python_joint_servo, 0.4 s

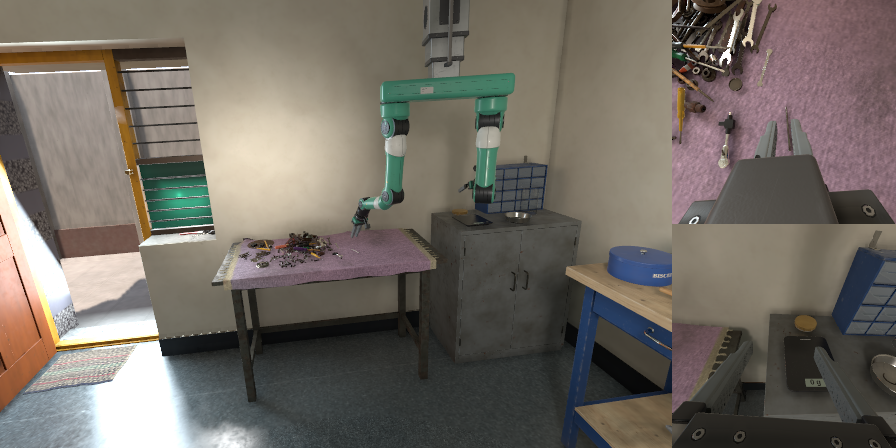R joints 22 -22 127 35 -48 143, 364 -236 326, 91 9 -41, 10 -100 0, 80. L joints 33 -3 82 0 -48 0, 309 403 102, 44 29 -85, 55 -84 0, 17. Torso joints 508. Base. Camera -1566 351 714, 96 8 -28, 7 -100 -5
right.servo_j([0.385, -0.378, 2.209, 0.614, -0.830, 2.489])
right.gripper.move(0.080)
left.servo_j([0.584, -0.048, 1.428, 0.003, -0.832, -0.007])
left.gripper.move(0.017)
torso.move(0.508)
base.move(0.000, 0.000, 0.000)

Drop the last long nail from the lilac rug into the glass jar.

left.servo_j([0.576, 0.156, 0.923, 0.001, -0.734, -0.003])
